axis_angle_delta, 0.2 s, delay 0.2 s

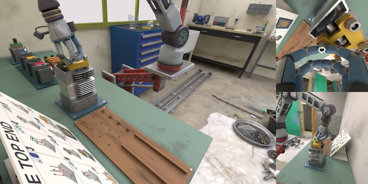R 194 -590 236, 19 23 -95, -75 67 1, 9, tips 18 -12 131, 18 13 130, -18 5 129, -18 -5 129. Camera 716 -840 445, -53 66 -53, 75 66 7

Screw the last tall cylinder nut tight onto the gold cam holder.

position: -0.1 -0.5 0.0; rotation: -0.08 -0.01 -1.00 6.4; gripper: 0.0; thumb: 0.1 1.8 -1.5; index: -0.1 -2.9 -2.2; middle: 0.0 -2.6 -2.2; ring: 0.0 2.6 -2.1
